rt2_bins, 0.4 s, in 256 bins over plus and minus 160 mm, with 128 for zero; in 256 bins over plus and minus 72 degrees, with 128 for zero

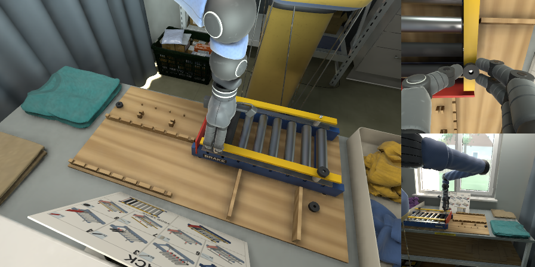R 747 -257 137, 5 1 -100, 99 -12 5, 21, tips 0 -21 176, 15 22 178, -15 24 179. Base. Camera 1105 -225 653, -57 -14 -81, -25 97 0

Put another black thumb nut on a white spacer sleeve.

0 128 128 128 128 128 128 206 128 126 128 128 131 128 128 129 127 128 128 128
